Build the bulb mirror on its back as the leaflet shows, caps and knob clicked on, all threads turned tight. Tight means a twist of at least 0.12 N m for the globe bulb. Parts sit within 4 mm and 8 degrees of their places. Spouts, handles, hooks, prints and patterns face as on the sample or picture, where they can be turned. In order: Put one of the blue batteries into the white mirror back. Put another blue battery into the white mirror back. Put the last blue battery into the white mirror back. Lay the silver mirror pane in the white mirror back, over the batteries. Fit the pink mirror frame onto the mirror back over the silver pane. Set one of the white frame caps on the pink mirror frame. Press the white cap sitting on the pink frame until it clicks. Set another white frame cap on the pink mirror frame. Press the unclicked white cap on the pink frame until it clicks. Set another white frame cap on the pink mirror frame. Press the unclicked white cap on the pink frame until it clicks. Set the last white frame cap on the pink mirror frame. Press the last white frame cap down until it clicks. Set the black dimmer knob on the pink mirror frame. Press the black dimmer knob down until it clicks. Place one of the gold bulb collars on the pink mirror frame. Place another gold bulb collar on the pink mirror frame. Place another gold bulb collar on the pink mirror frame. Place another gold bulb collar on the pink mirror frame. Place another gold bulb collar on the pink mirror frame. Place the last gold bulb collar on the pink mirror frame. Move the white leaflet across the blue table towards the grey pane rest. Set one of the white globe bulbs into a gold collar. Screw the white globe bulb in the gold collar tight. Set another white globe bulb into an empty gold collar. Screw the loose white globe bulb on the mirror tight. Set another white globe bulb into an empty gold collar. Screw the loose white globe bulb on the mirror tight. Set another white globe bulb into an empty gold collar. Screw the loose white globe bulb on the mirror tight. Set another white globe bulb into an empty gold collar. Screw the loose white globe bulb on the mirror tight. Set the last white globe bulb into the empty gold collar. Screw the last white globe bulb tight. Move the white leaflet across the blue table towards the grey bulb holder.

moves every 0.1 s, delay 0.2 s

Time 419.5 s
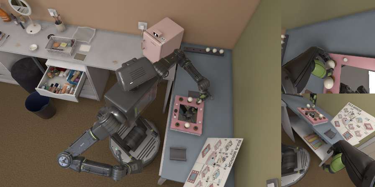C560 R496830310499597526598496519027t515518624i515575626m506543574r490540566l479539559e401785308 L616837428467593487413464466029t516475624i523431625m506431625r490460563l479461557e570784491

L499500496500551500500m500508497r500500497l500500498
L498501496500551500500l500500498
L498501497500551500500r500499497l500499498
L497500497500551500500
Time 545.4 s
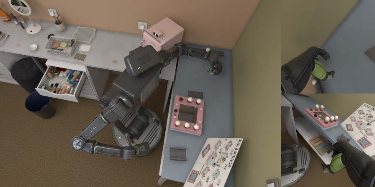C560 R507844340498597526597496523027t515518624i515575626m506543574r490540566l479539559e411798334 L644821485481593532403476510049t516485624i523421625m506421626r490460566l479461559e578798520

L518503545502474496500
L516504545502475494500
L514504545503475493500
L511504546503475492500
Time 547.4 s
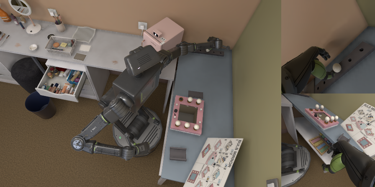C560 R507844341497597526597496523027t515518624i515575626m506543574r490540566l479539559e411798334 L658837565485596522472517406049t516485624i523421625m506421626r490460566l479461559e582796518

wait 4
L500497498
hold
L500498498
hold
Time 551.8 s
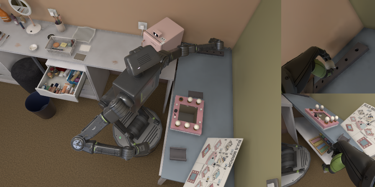C560 R507843341497597526597496523027t515518624i515575626m506543574r490540566l479539559e411798334 L660837562485596522472517406030t515476624i523431625m507430625r490458557l478459551e584796516

R499476499e500478500 L499475499e500478500
R499480499e500479501 L500479499e500479499
R499489499e500485501 L500488499e500485499
R500497499
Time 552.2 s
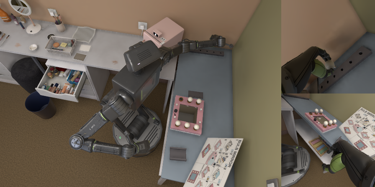C560 R507833341497597526597496523027t515518624i515575626m506543574r490540566l479539559e411788333 L660826562485596522472517406030t515476624i523431625m507430625r490458557l478459551e584786516

L499499499
hold
hold
hold
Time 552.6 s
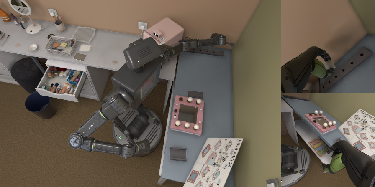C560 R507830341497597526597496523027t515518624i515575626m506543574r490540566l479539559e411785334 L660824562485596522472517406030t515476624i523431625m507430625r490458557l478459551e584783516

B501497500
B502488502
B504476504
B507463505
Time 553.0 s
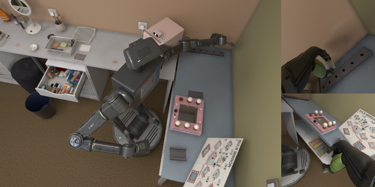C560 R507830340497597526597496523027t515518624i515575626m506543574r490540566l479539559e411785333 L660824562485596522472517406030t515476624i523431625m507430625r490458557l478459551e584783515

B509452506
B510445508
B511440509
B511438509
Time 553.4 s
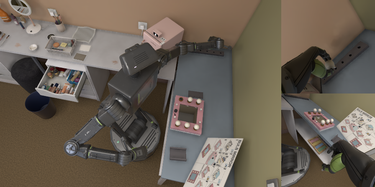C560 R503830330497597525597496525027t515518624i515575626m506543574r490540566l479539559e406785319 L654824554484596521473517405030t515476624i523431625m507430625r490458557l478459551e576783504

B511439508
B511443508
B510450507
B508458506
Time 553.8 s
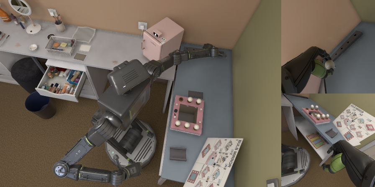C560 R492830303496597526596496527027t515518624i515575626m506543574r490540566l479539559e398785292 L637823530484596521476517405030t515476624i523431625m507430625r490458557l478459551e563783481

B505469504
B503481503
hold
hold
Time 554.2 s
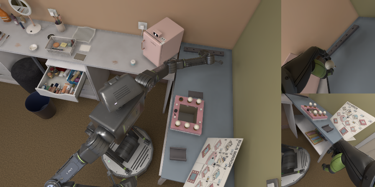C560 R487830286496596526596496529027t515518624i515575626m506543574r490540566l479539559e392785273 L627823516484596521477517404030t515476624i523431625m507430625r490458557l478459551e554783465

hold
hold
hold
hold
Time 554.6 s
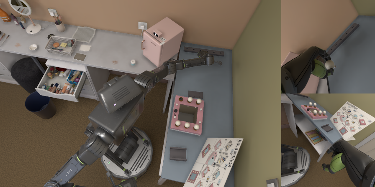C560 R487830284496597525595496529027t515518624i515575626m506543574r490540566l479539559e392785271 L626824515483596521478517404030t515476624i523431625m507430625r490458557l478459551e553783464

hold
hold
hold
hold
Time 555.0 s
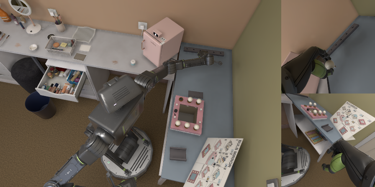C560 R486830284496597526596496529027t515518624i515575626m506543574r490540566l479539559e392785271 L626823514483596521478517404030t515476624i523431625m507430625r490458557l478459551e553783464

L498497496498506501500
L495495491497512502500
L490494485496518502500
L485494479494523503500
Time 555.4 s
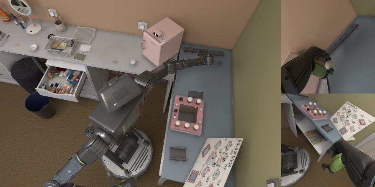C560 R486830284496597526596496529027t515518624i515575626m506543574r490540566l479539559e392785271 L626823514483597520474516405030t515476624i523431625m507430625r490458557l478459551e551783465

L481492474494525504500t499492498i500502499
L479489470496526504500t499491498m499505498l500499500
L477490468496526504500t500490497i500503499m499506498
L475491466496527503500t500490498
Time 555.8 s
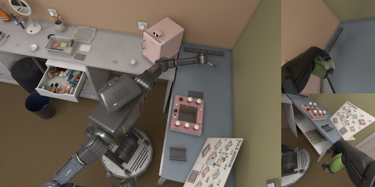C560 R486830284496597526596496529027t515518624i515575626m506543574r490540566l479539559e392785271 L622821507486597519449509415030t515476624i523431625m507430625r490458557l478459551e537787471

L475493465496527503500t500489498i500504500m500507498r500499499
L474494465496526502500l500500499
L474497466495526502500
L474500465495527501500
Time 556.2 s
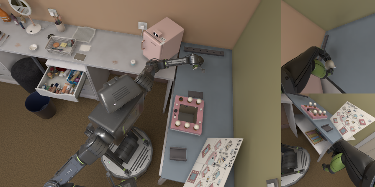C560 R486830284496597526596496529027t515518624i515575626m506543574r490540566l479539559e392785271 L610817491490598519416502446029t514475624i524432625m506430625r490457556l478458551e522794473

L474503462495527500500
L475506460496527499500
L476509458497528497500
L476511456497528496500
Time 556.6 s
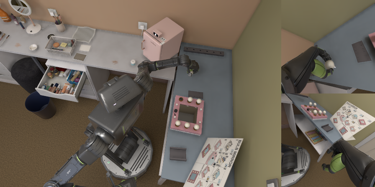C560 R486830284496597526596496529027t515518624i515575626m506543574r490540566l479539559e392785271 L599816476497599516401499483029t514475624i524432625m506430625r490457556l478458550e508798471

L477513454497527494500
L479515454498526494500
L481517455498526494500
L484518458499524494500
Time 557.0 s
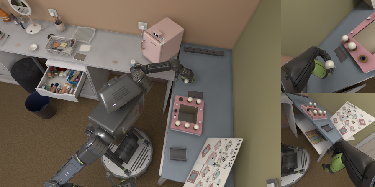C560 R486830284496597526596496529027t515518624i515575626m506543574r490540566l479539559e392785271 L589821458510599513403506524029t514475624i524432625m506430625r490457556l478458550e493802467

L487518462499521494500
L490517467500518495500t501489497
L494516479500511497500
L498514491500505499500t501491498i499503499m500506498
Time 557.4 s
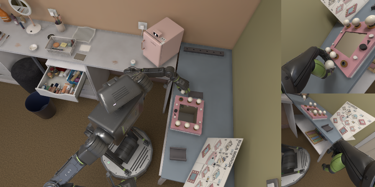C560 R486830284496597526596496529027t515518624i515575626m506543574r490540566l479539559e392785271 L583828440523597507419515557029t514475624i524432625m506430625r490457556l478458550e482803462

L500509497t501493498i499502499
Lt501493499m500505499
L501501500499500500500l501500501
L501500500i500502500
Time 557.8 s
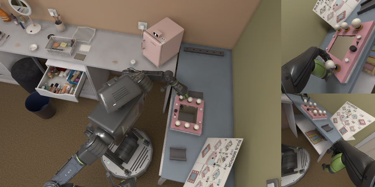C560 R486830284496597526596496529027t515518624i515575626m506543574r490540566l479539559e392785271 L581834434526596505426517565029t515475624i523432625m506431625r490457556l478458550e480804460

L501500500500500500500
hold
hold
hold
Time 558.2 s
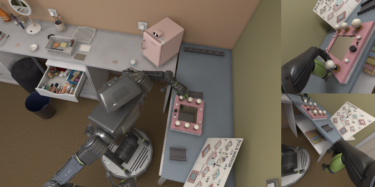C560 R486830284496597526596496529027t515518624i515575626m506543574r490540566l479539559e392785271 L581834434527596504426518565030t515476624i524431625m506431625r490457556l478458551e479804460

hold
hold
L502500500
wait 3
L501502501
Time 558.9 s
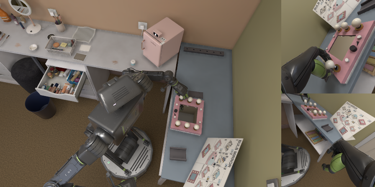C560 R486830284496597526596496529027t515518624i515575626m506543574r490540566l479539559e392785271 L581834434527596505426517565030t515476624i524431625m506431625r490457556l478458551e480804460

L501504503
L501507503
L501507501
L501504500
Lt499492498i500504499m500506498
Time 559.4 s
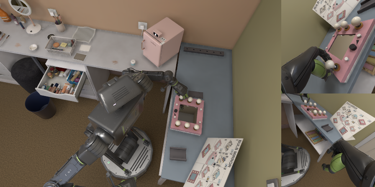C560 R486830284496597526596496529027t515518624i515575626m506543574r490540566l479539559e392785271 L581836435527596505426517565030t515476624i524431625m506431625r490457556l478458551e479804460

hold
hold
hold
L501501500500506500500
L501501501500513500500
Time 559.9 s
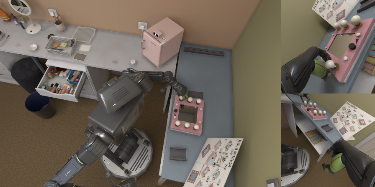C560 R486830284496597526596496529027t515518624i515575626m506543574r490540566l479539559e392785271 L581837435527596505426517565029t515475624i524432625m506431625r490457556l478458551e479804460

L501501502500520500500
L501502503500525501500t500490498m500507498e519487519
L501502503500528501500t500489498i499504499m500508498
L501502503500529501500i499505499
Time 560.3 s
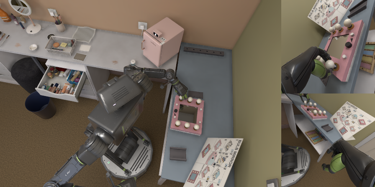C560 R486830284496597526596496529027t515518624i515575626m506543574r490540566l479539559e392785271 L581837435527596499442517580028t514475624i524432625m506431625r490457556l478458551e482800465

L501502503500528501500
L501502502500529501500
L501503502500529501500
L501503502500528501500
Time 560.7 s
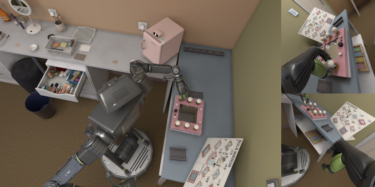C560 R486830284496597526596496529027t515518624i515575626m506543574r490540566l479539559e392785271 L582837435524596488480517596028t514474624i524432625m506430626r490457556l478458551e493796472

L501502502500522501500
L501502501500515501500
Lt502490498m500509497
L500502501501502500500
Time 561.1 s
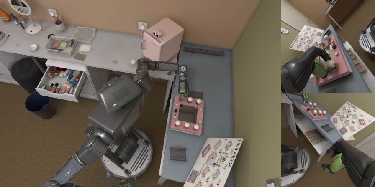C560 R486830284496597526596496529027t515518624i515575626m506543574r490540566l479539559e392785271 L582837436518596480515518597028t514474624i524432625m506430626r490457556l478458551e506792475

hold
hold
L501502499502499501500t501495499i500502500m500504499
L501501498504497502500t499500500i500499500m500500501
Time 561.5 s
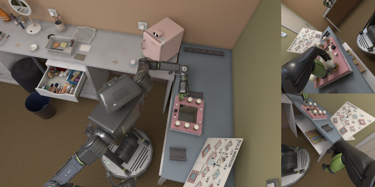C560 R486830284496597526596496529027t515518624i515575626m506543574r490540566l479539559e392785271 L582837436518596479519517597028t514474624i524432625m507430625r490457556l478458551e509792476

L502500496511491503500t500502500i500498500m500498500
L502500494517485504500t500504500i500496500m500496500
L503499493520483506500t501506500i500494500m500494499r500501502l500501501
L503499494520483507500i500494500r500500504l500500503
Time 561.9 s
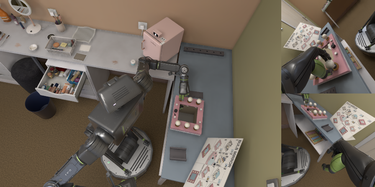C560 R486830284496597526596496529027t515518624i515575626m506543574r490540566l479539559e392785271 L582837435515598492510507599032t514476624i524430625m507429626r490457556l478458551e509790477

L504499495520482508500i500497500m500498500r500501504l500501504
L504500495519482508500r500503504
L503500496514483507500r500503504l501503504
L503500498509483506500r500501504l501502503
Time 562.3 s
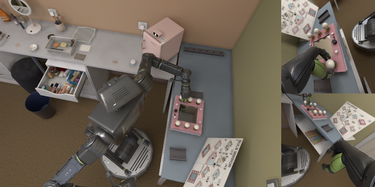C560 R486830284496597526596496529027t515518624i515575626m506543574r490540566l479539559e392785271 L583837434501597524485477596042t515481624i524424625m507424625r490458560l478459555e514783480

L502499499504483504500r500499503l501501503e508495500
L501499499501483501500r500500502l500500502
L501499500500483500500r500500502
L501500500500484500500
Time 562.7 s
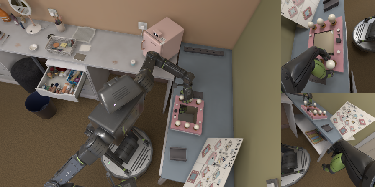C560 R486830284496597526596496529027t515518624i515575626m506543574r490540566l479539559e392785271 L583837434486593533464464586042t515482624i524424625m507424625r490459564l479461558e522779480

L501500500500484500500
L501499500500485500500
L501499500500491499500
hold
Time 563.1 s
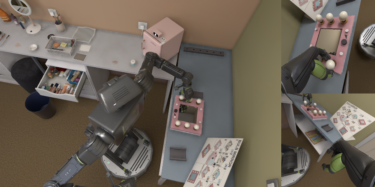C560 R486830284496597526596496529027t515518624i515575626m506543574r490540566l479539559e392785271 L583837434478593529444464575042t515482624i524424625m507424625r490460566l479461559e520781480

L501499499500500500500
L501499499
Lt500494500i500506500m500506500
L500500499500501500500t501498500i499501500m500501500
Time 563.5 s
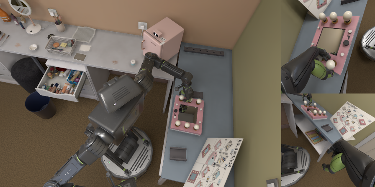C560 R486830284496597526596496529027t515518624i515575626m506543574r490540566l479539559e392785271 L584837434477593528440464572042t515482624i524424625m507424625r490460566l479461559e519782480

L500500498500502500500t501492499i499504500m500504499r500500499l500500499
L499500498500504500500t500496500i500505500m500506500r499500500l500500501
L499500498500508500500t500501500m500505500
L499500498500516501500i500505500m500505500r500500501l500500501
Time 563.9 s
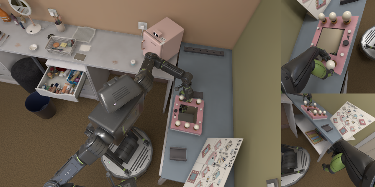C560 R486830284496597526596496529027t515518624i515575626m506543574r490540566l479539559e392785271 L583837434478593528442464573035t515478624i523428625m507428625r490460566l479461559e519782480

L498500498500525501500t501495499i500502499m500501499l501500500
L497500498500538500500t501487498i499505499m500504498r500500498l501500498
L495500499500549500500t501481496i499507498m499507497r500500497l501500497
L495500500500554501500t501481495i499508498m499508497r500500497
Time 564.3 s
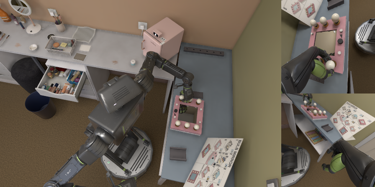C560 R486830284496597526596496529027t515518624i515575626m506543574r490540566l479539559e392785271 L583837433487593533466464587031t515478624i524433625m507432625r490460566l479461560e521780480

L495500500500555501500t501481495i499509497m500509497r500500497l501500497
L496499501500555501500r500500497e518482500
L496499502500555501500i499509498r500500497l501500498e515490498
L496499503500555500500r500500497l500500498e511496497
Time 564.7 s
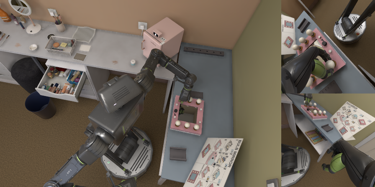C560 R486830284496597526596496529027t515518624i515575626m506543574r490540566l479539559e392785271 L582837433515593533539464585028t515476624i524433625m506433625r490460562l479461556e528774481

L497499504500554500500
L498499505500554501500r500499497l500500498
L499499505500555501500
L500499505500555501500
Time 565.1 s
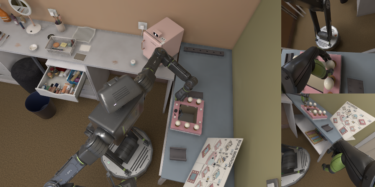C560 R486830284496597526596496529027t515518624i515575626m506543574r490540566l479539559e392785271 L582837434534593512588464530028t515476624i524433625m507433625r490460559l479461554e534770480

L501499504500552501500r499499498l500499499e501499500
L501499503500539501500
L501499502500525500500
L500499501500512500500r500498499l500499499
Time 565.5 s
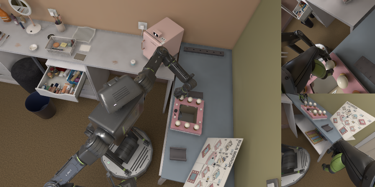C560 R486830284496597526596496529027t515518624i515575626m506543574r490540566l479539559e392785271 L582838435533593487587464465028t515476624i524433625m507433625r490459557l479461552e536767480

hold
hold
L500499500501498500500t501486497i499506498m499506498l500499500
L500499500501496500500t500495499i500502499m500502499l500500501
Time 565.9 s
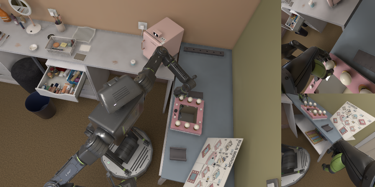C560 R486830284496597526596496529027t515518624i515575626m506543574r490540566l479539559e392785271 L582838435529593479576464446028t515477624i524433625m507433625r490457556l478459551e536767480

L500499499500489500500t500501500i500499500m500499500r500501500
L500499498500480499500t500503500i500497500m501497500l500501500
L499499496500464499500t501505500i500495500m500495500
L499499495500450499500t501505500i500492500m500493500r500500503l500500502
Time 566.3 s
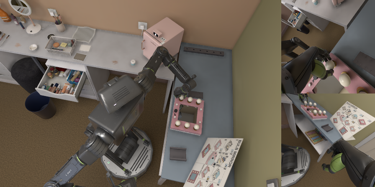C560 R486830284496597526596496529027t515518624i515575626m506543574r490540566l479539559e392785271 L582838435531594483582465454032t514478624i524432625m506431625r490457556l478459552e536767480

L500499495500444500500t501502500i500494500m500495500r500501504l501501506e494512499
L501500495500442500500r500502507e491513500
L502500494500443499500t500499500l501500502e488516500
L503499495500443499500r500501504l501500502e485519499
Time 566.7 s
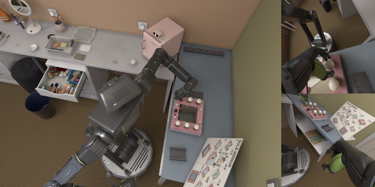C560 R486830284496597526596496529027t515518624i515575626m506543574r490540566l479539559e392785271 L582837434535593509591464521043t515483624i524425625m507425625r490459559l478460555e535771479

L503499496500443499500l501501502e483519499
L504500497500442499500r500500502
L504499497500443500500l500500502
L505499498500443500500
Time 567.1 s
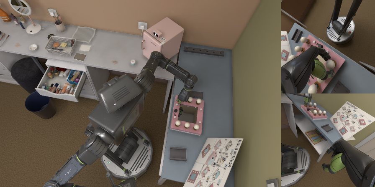C560 R486830284496597526596496529027t515518624i515575626m506543574r490540566l479539559e392785271 L582838434517593532544464582043t515482624i524424625m507424625r490460564l479461558e529778479

L505499499500443499500r500500501
L504499500500446499500
L503499500500459499500
L502499500500475500500
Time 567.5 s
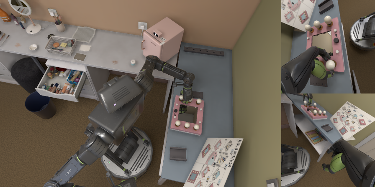C560 R486830284496597526596496529027t515518624i515575626m506543574r490540566l479539559e392785271 L583837434487593533467464587043t515482624i524424625m507424625r490460566l479461560e521787477

L501500500500488500500
L501500500
hold
hold
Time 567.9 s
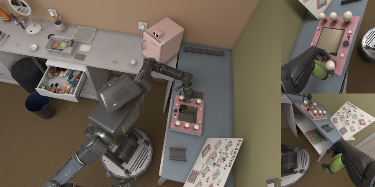C560 R486830284496597526596496529027t515518624i515575626m506543574r490540566l479539559e392785271 L583837434477594527439465571043t515482624i524424625m507424625r490460566l479461560e517791475

L500500499501501500500t500494500i500505500m500505500
L500500499501502500500t500498500i500501500m499500500
L500500500500504500500t500493499i500503500m499503500r500499499l500500499
L500500500500508501500t501487497i499505499m500505498r500500497l501500497
L499500499500516501500t501482496i499508499m500508498r500500497
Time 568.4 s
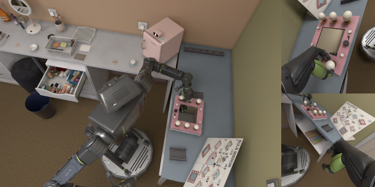C560 R486830284496597526596496529027t515518624i515575626m506543574r490540566l479539559e392785271 L583837434477593528441464572037t515479624i524427625m507427625r490460566l479461560e517791476

L499500498500525500500i499506499r500500497l501500497
L498499497500538500500t501483496i500506499m500506499r500500497l501500498
L497500497500550501500i500507499r500500497l500500498
L496500498500555501500m500507499r500500497l500500498
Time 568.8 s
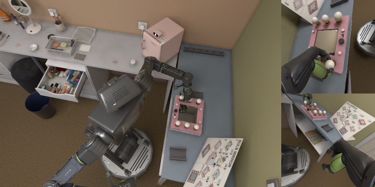C560 R486830284496597526596496529027t515518624i515575626m506543574r490540566l479539559e392785271 L583838434482593532454464581029t516475624i523431625m506431624r490460563l479461557e519788477

L495500499499555501500t500483496r500500497l500500498
L495500501499555501500l500499498
L495500502500555501500m500506498r500499498l500499498
L496500503500555501500
